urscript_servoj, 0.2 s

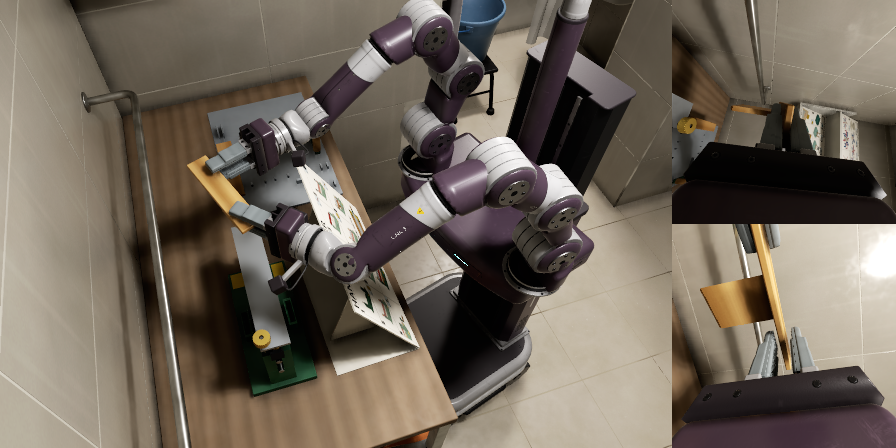R joints 8 -19 41 104 -20 -37 106, 561 -210 397, 100 8 -2, 2 1 100, 22. L joints -13 17 17 89 -63 -57 -41, 569 -96 395, 49 -87 0, 1 1 100, 12. Torso joints 629. Base. Camera 733 525 1170, -30 -52 -80, -85 53 -3
servoj([0.1338, -0.3274, 0.7203, 1.8147, -0.3525, -0.6491, 1.8432]) # right
rq_move(196) # right
servoj([-0.2189, 0.2948, 0.3031, 1.5585, -1.1081, -0.9864, -0.7187]) # left
rq_move(224) # left
set_torso([0.629])
set_base([0.000, 0.000, 0.0000])

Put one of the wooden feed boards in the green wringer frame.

servoj([0.1500, -0.3359, 0.6375, 1.9392, -0.3627, -0.6850, 1.8435]) # right
servoj([-0.1395, 0.3400, 0.3215, 1.5290, -1.1268, -1.0805, -0.7649]) # left
rq_move(255) # left
set_base([0.000, 0.000, -0.0002])
